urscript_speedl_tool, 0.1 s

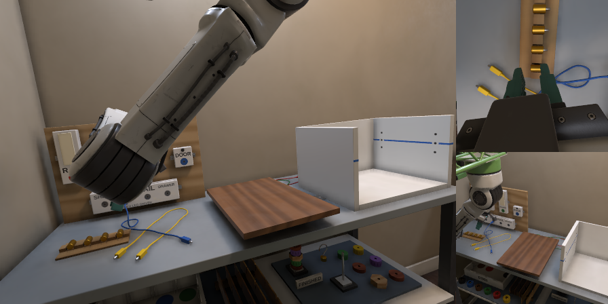R -334 202 590, -36 91 -22, -52 0 85, 26. Base. Camera 305, -1 14 99, 100 10 0

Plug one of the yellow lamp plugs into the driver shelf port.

speedl(in_tool([0.010, -0.088, 0.026, 0.51, 0.01, -1.03]), a=5)
rq_move(185)
set_base([0.000, 0.000, 0.00])
